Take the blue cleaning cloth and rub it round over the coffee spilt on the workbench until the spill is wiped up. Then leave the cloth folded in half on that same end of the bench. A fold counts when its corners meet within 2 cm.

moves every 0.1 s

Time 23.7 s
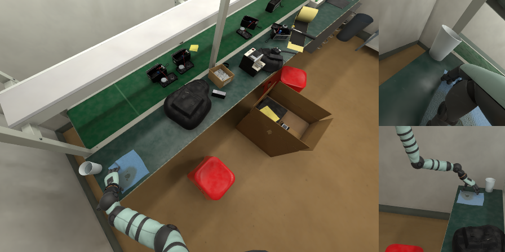C568 R386715242498600502434497575096t519483621i526606624m505610624r484606622l460602603e480644195

R503504478t496506502m500500501
R494505476499500500500t497503501m500498501
R487505477500500501500
R483504480501500500500m500496501
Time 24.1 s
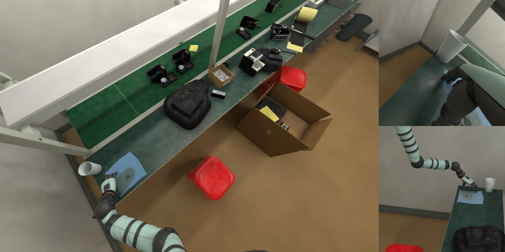C568 R382715234498600502434497575096t510486622i526606624m505610625r484606622l460602603e479644193

R479504485501500501500t506502501m500495501
R478504491t507503502
R482504503t508505502m500497501
R489504511499500499500t508506503
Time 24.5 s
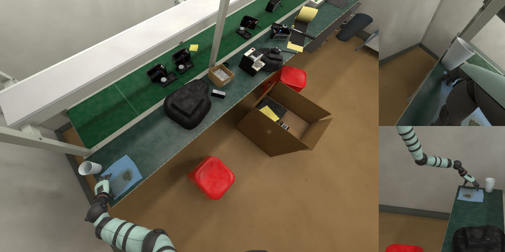C568 R374715233498600503434496575096t514484622i526606624m505602626r484606622l460602603e470640193

R503504509498500498500
R514505502497500498500t503505502m500504500
R514506490t501504501m500504500
R505506481500500500500t499502500m500501500
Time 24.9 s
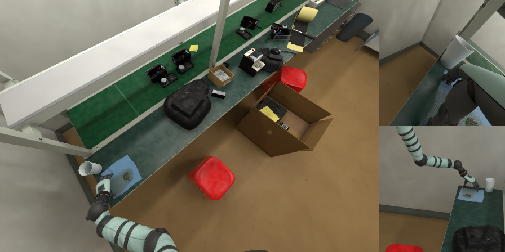C568 R376714232499600501434498575096t518494625i526606624m505607626r484606622l460602603e472641193

R496506477t498498499
R492506479t501495499
R494506487t504494499m500499500
R498505492t505495499
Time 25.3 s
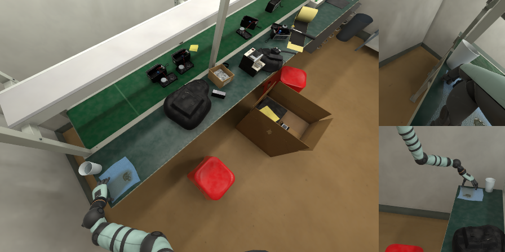C568 R373715227499600501434498575096t513490623i526606624m505608625r484606622l460602603e469640191

Rm500498500
Rt506497499m500497500
Rm500497501
R502501497t506497499m500497501
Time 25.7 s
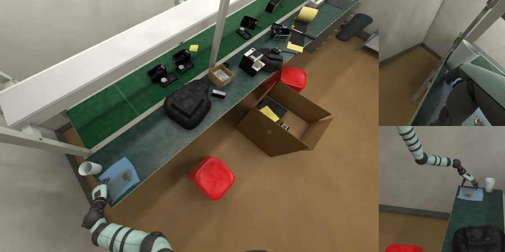C568 R373715227499600502434498575096t515487622i526606624m505608625r484606622l460602603e469640191

R503490498t505498500
R505480501t503499500m500497501
R509476508t498501501m500501500
R516479515t496502501
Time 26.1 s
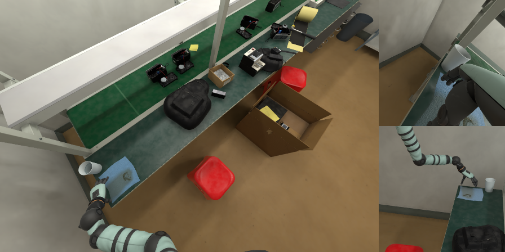C568 R376706228498600501434498575096t518486623i526606624m505605626r484606622l460602603e472641191

R527487523
R534493529
R537496532
R536496532
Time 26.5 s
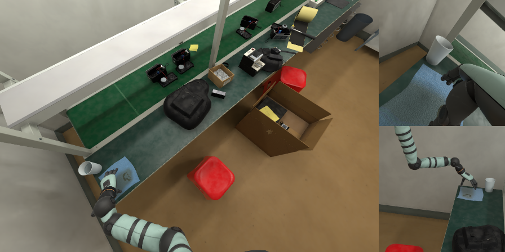C568 R391703241499600501434498575096t515488623i526606624m505606625r484606622l460602603e484645193

R537497532
R536498530
R530498525
R521498518
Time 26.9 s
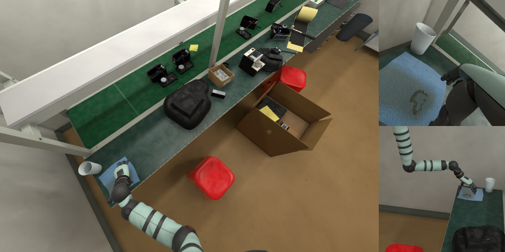C568 R405702253499600501434498575096t515488623i526606624m505606625r484606622l460602603e495647193

R510499509
hold
R499500500
hold
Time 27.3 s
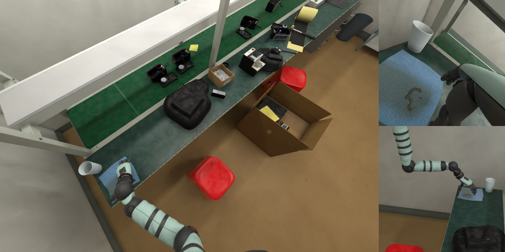C568 R407702255499600501434498575096t515488623i526606624m505606625r484606622l460602603e497647193

R497503501500501500500
R490511504500503500500
R485517507500504500500
R485519506500503500500
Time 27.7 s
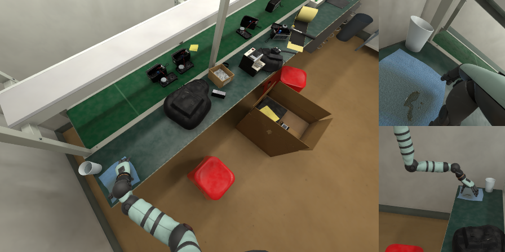C568 R402707257499600501437498578096t515488623i526606624m505606625r484606622l460602603e493647195

R490518504500502500500
R495516502
R498514501
R500513500
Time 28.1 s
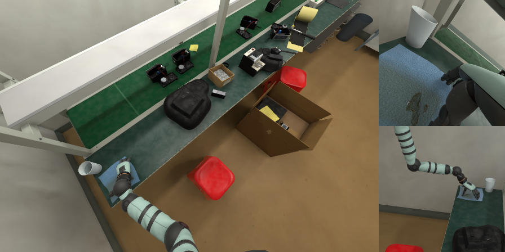C568 R400714258499600501438498578096t515488623i526606624m505606625r484606622l460602603e489646197

R500511500
hold
hold
R502506498t500503501m500502500
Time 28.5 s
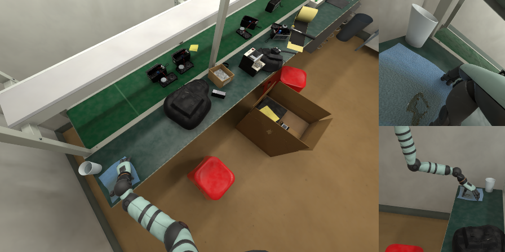C568 R399715258498600502438497578096t515486622i526606624m505605625r484606622l460602603e488646197

R501506495
R498506487m500503500
R501505482499499499500t502503501
R509505482
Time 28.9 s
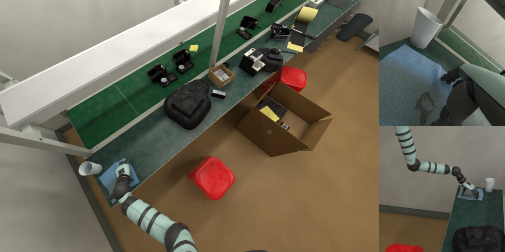C568 R399715254499600501437498578096t512490623i526606624m505609625r484606622l460602603e489646196

R517505489t505501501
R522506497500499500500t505498500m500498501
R524506503t502495499m500498500
R524507508501499500500t499494498
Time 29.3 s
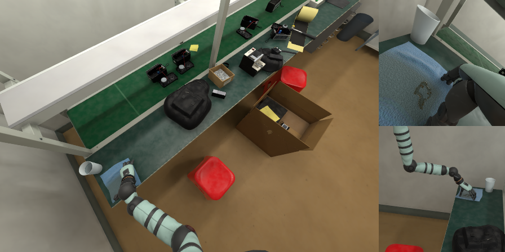C568 R406714254498600501437498578096t521491624i526606624m505607625r484606622l460602603e495647194

R519507513t496494498
R514506516502499500500t494496498
R508506512501499500500t493498499
R500505500500498499500t492501500
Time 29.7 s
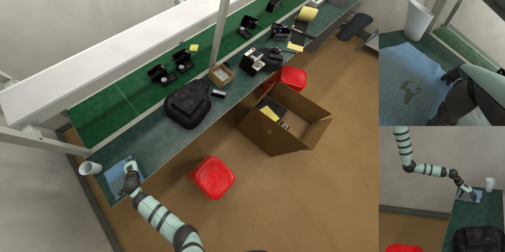C568 R409715259498600502436497577096t518484622i526606624m505604625r484606622l460602603e497647194

R500505491499498499500t492503500m500502501
R508505487t494503501
R517505490t497503500
R523505496500499499500t498500500
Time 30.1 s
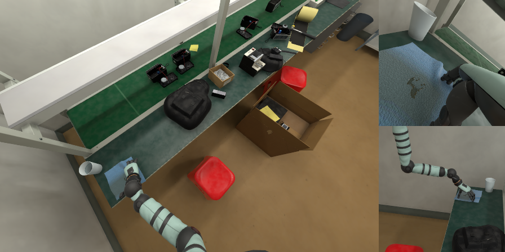C568 R411715256498600501435498576096t514490623i526606624m505608625r484606622l460602603e499648193

R526506503t498498499
R527506510500498500500
R527506515t497499499m500497500
R529506518500498499500
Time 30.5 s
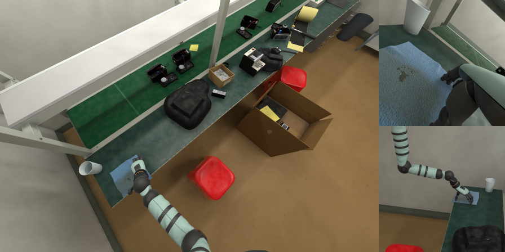C568 R421715261498600501433498575096t515488622i526606624m505607625r484606622l460602603e504648190

R529506519500498499500t497502500m500497501
R529505520
R529505520500499500500t497503501
R529506521500498500500t497503501
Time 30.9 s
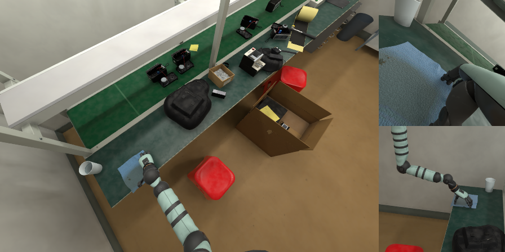C568 R431715270498600501432497573096t516489623i526606624m505607625r484606622l460602603e506648190

R529506521500498499500t497504501
R529506521t496505501
R528506520500499500500t496504500
R528506521t495503500
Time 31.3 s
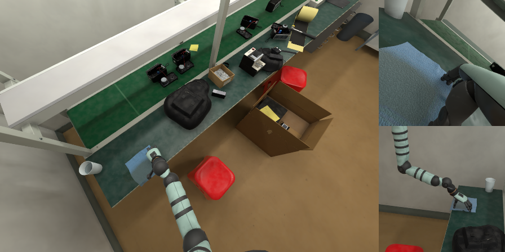C568 R441715279498600501430498572096t517490623i526606624m505606625r484606622l460602603e505648192

R529506521500499499500
R528506521500498499500
R526503518
R521498514t495503500
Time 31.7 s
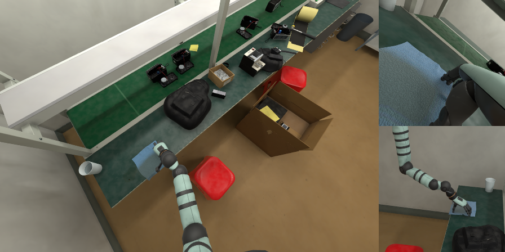C568 R451714287498600501429498571096t514492623i526606624m505606626r484606622l460602603e505648196

R514491509t496502500
R506482505t500499501m500499500
R501481502t503496500m500501499
R500491500t503495500
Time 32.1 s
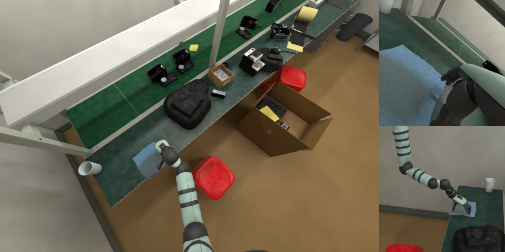C568 R453708289499600501429498571096t513490623i526606624m505605625r484606622l460602603e505648197

hold
Rm500501500
R500500500t501499500
R503496497t501507501i500497501m500496500r500497500l500498501
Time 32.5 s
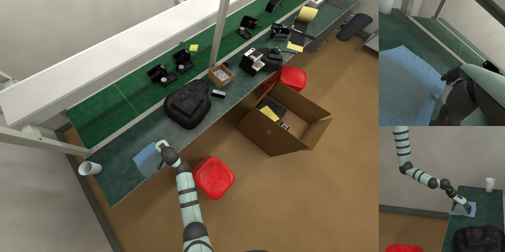C568 R453708289499600501429498571096t515488623i526606624m505606625r484606622l460602603e505648197

R507489492t500511501i499494501m500492500r501494500l501495502
R515485486501500501500t500512501i499491501m500490500r501491500l501493503
R525485481504501504500t500511501i499490500m500490500r501490500l501494503
R533489477507503507500i499490500m500489500r501489500l501494503
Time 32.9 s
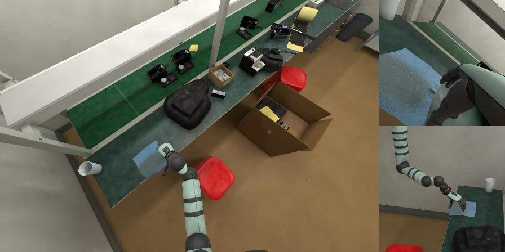C568 R462701282494600506430492571076t515503627i525594626m505594625r485595622l462595607e507648189

R537492475509504508500i499490500m500489500r501489500l502493503
R535494477509503508500t500501498i499490500m500489500r501489500l502493502
R528496481507503507500t500504499i499490500m500489500r501490500l502492501
R519497488505502505500t500508500i499489500m500489500r501490500l502491500
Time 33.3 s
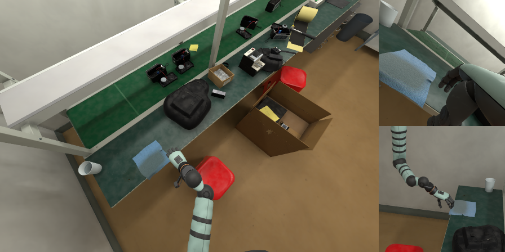C568 R475699274484597518436476573058t515507624i524581626m505580625r486581622l464584609e504647173

R509499495t500510500i499489500m500489500r501489500l502491500
Rt500511500i499493500m500495500r501490500l502491500
R499500500500500500500t500510500i500495500m500495500r500495500
Ri500498500m500499500r500497500l501495500
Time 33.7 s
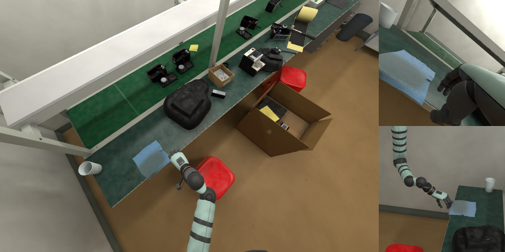C568 R476699273483597520436474572037t515519625i523571626m505571625r487571622l466574609e502646171

R500500500t500505499i499494499m500496500l501495500
Rt501515497i499489498m500494499
Rt500501500i500499500m500499500l500499500
R499506498503500503500t499499501i500504501
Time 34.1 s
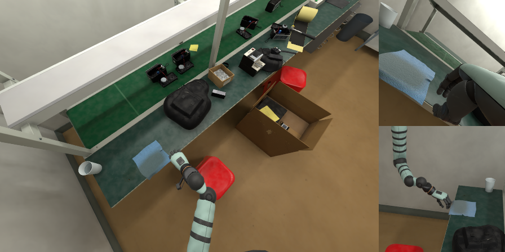C568 R476699273482596520436473572024t516527624i522565625m505568625r487570622l467570609e502646171

R498515495508500508500i500505501l500500499
R497520493512500510500t500499500i500502500l500499500
R497521494513500510500
R497521494512500511500
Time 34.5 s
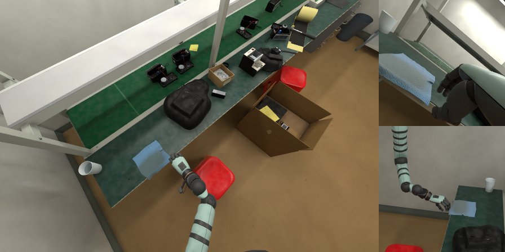C568 R474707271468588536442452566030t515524624i522569625m505569625r487570622l467570609e499646169

R497521494512500511500
R496519496512500510500
R495517499510500509500
R494513503507500506500
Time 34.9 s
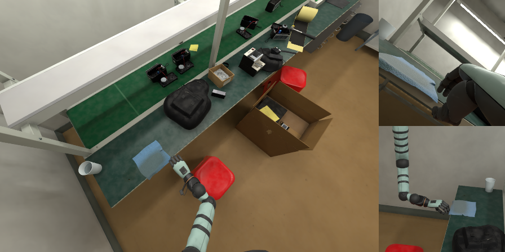C568 R472714270456575549450434556030t515524624i522569625m505569625r487570622l467570609e500647177

R493508507
R491505508
R491503509
R494502507
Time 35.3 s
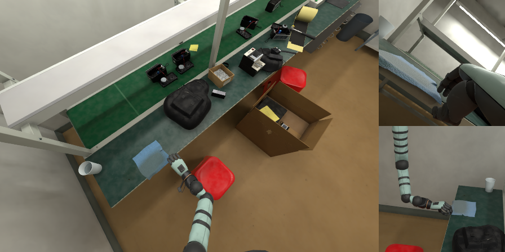C568 R468716274456574550451433555030t515524624i522569625m505569625r487570622l467570609e504648181

R497501503
hold
hold
Ri500499500r500499500l500499500
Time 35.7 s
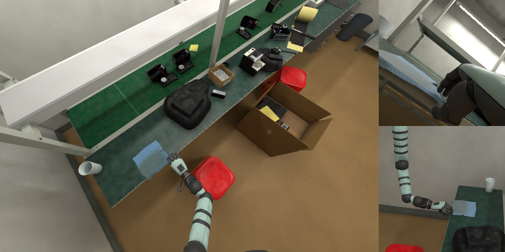C568 R468716275456574550451433556030t515524624i522569625m505569625r487570622l467570609e504648181

Rt500503500i500496500m500496500r500495500l501496500
Rt500504500i500495500m500495500l501495500
Ri500495500m500495500r500495500l501495500
Rt500504500i500495500m500495500r500495500l501495500
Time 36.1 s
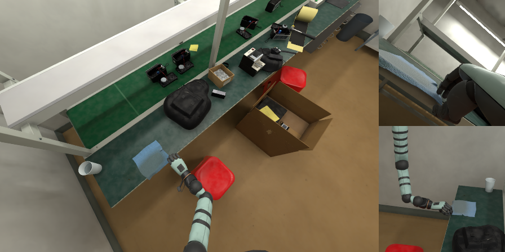C568 R468716274456574550451433556021t515528624i522564625m505564625r488564622l468564609e504648181

Ri500495500m500495500r500495500l501495500
Rt500503500i500495500m500495500r500495500l501495500
Rt500503500i500495500m500495500r500494500l501495500
Rt500504500i499495500m500495500r500494500l501495500
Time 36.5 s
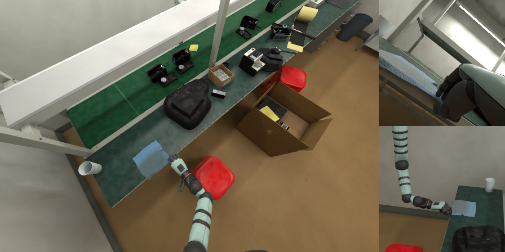C568 R468716275456574550451433556011t515532624i521558626m505558626r488557622l470558610e504648181

Rt500504500i499494500m500495500r501494500l501494500
Rt500504500i499494499m500494499r501494500l501494500
Rt500504500i499493499m500493499r501494500l501494500
Rt499504500i499492499m500493499r501494500l501495500
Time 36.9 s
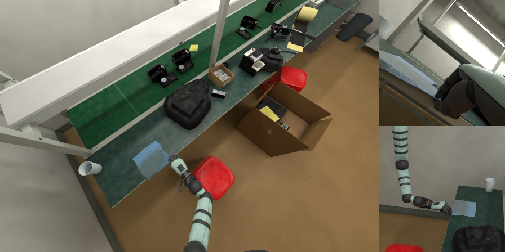C568 R468716275456574550451433555003t515537624i521554626m505555627r489550622l471551610e504648181

Rt499504500m500498499
Rt500504500i499493498
Rt500505500i500497499
Rt500505500
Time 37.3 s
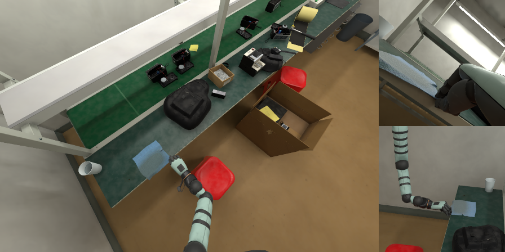C568 R468716275455574550451433555000t515540625i521553626m505555626r489547622l472548610e504648181

Rt500506500
Rt500507499
Rt501506498i499493498m500497499
Rt502512496i499489496m500495498
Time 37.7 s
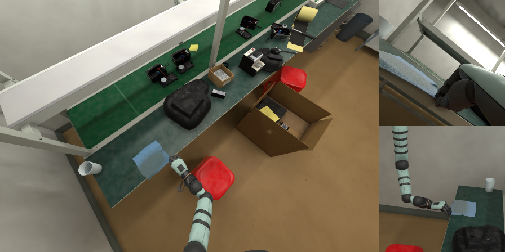C568 R468716275456574550451433555000t514542625i521553626m505554626r489547622l472548610e504648181

Rt502516494i499487495m500494498
hold
Rt502509497i499490497m500496499
hold
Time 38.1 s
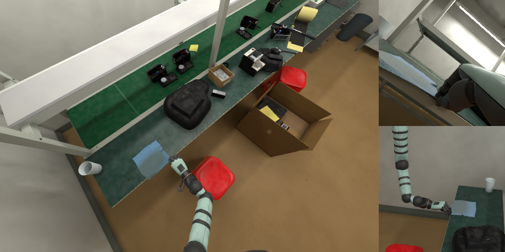C568 R468716275456574550451433555000t514543625i521554627m505553626r489547622l472548610e504648181

hold
R497495501494497495500
R493486503490493491500
R489481505489492489500t502510497i499490497
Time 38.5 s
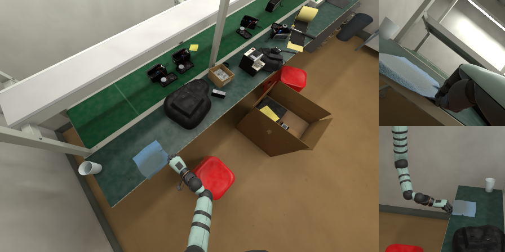C568 R466712275460582540441443558000t514542625i521553626m505553626r489547622l472548610e503647178

R487481508489492488500t502511496i499489496m500497498
R483482508489492488500t502512496
R480483509490492488500t502514495i499489496m500497498
R477485510490492488500t502515494m500497498
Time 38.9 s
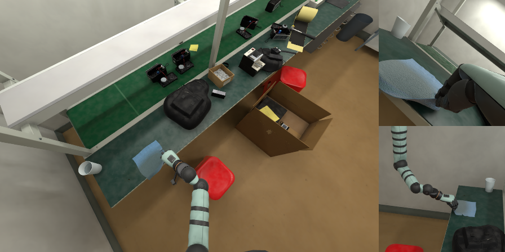C568 R458705278472594522426465557000t514542625i521551626m505552625r489547622l472548610e506648180

R475488510490492488500t503516494i499488496m500496498
R474492511491492487500t503517493
R473495510492491487500t503517494
R473500510492491487500
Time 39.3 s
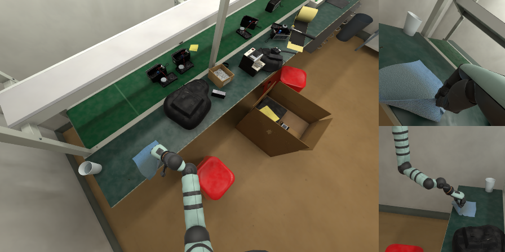C568 R447703281490599506414488550000t514542625i521552626m505552625r489547622l472548610e506648195

R474504510492492486500
R476507509492492486500
R478510508493492486500
R481512507494492486500
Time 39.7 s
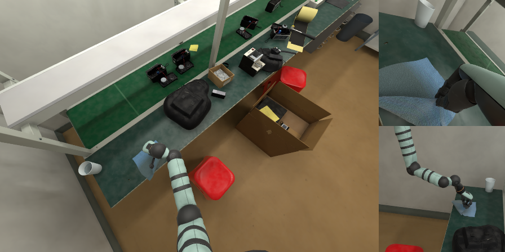C568 R439706285509600496409510541000t514543625i521552626m505552625r489547622l472548610e499645212

R484513505494492486500
R488514504495492486500
R491514503496493487500
R495509500497495492500
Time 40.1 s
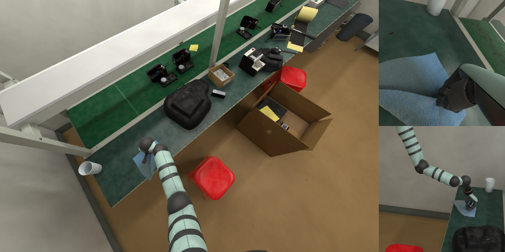C568 R434712286532594490410533527000t514543625i521552626m505552625r489547622l472548610e490639224

hold
hold
hold
hold
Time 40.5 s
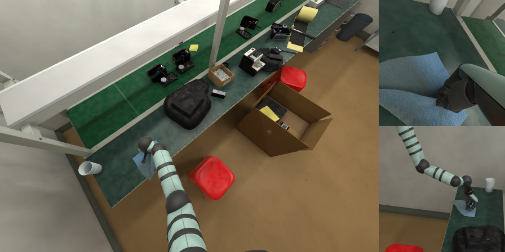C568 R434712286533594490410534526000t514543625i521552626m505552625r489547622l472548610e489639225

Rt503512496i499491497m500498499r500503500l500502500
Rt502500498i500501499m500505500r499507500l498508500
Rt501489500i501508500m500510500r499515500l497515500
Rt501487500i501513500m500511500r499511500l498511500
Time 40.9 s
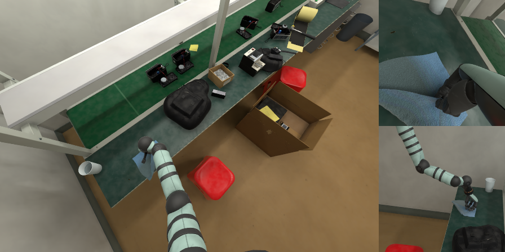C568 R434712286533594490410534526004t514537624i521555626m505559625r488557622l469559610e489639225

Rt501487500i501514498m500508500r499507499l499505499
Rt500494500i501508499r499506500l499505500
Rt500499500i500502500m500501500l499504500
Rr500503500
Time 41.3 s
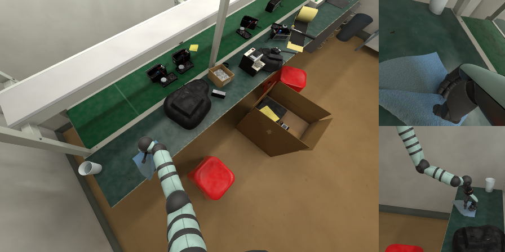C568 R434712286533594490410534526021t515529624i522565625m505564625r488564622l468565609e489639225

hold
hold
R492498503t500498500i500502500m500502500r500502500l499502500
R485495505t500495500i500505500m500505500r500505500l499505500
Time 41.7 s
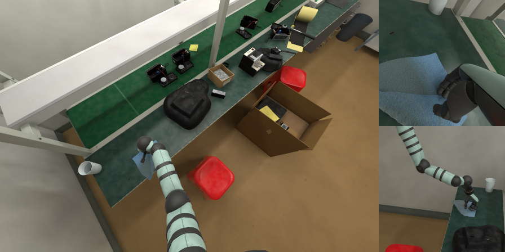C568 R433712286533594490410534526020t515529624i522565626m505565625r488565621l468566609e488638226

R485485505
R492478500
R499479493502503503500
R503483485504507506500
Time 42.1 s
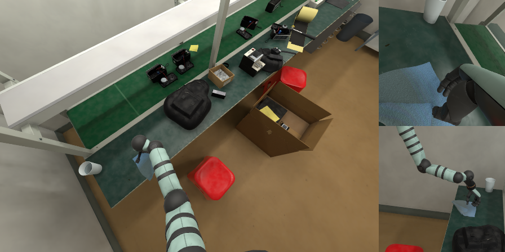C568 R429703286529595492410531530030t515525624i522569626m505569625r487569621l467570609e487638226

R509491474505509508500
R510496469506510509500
R511498467506511510500
R511498467506511511500
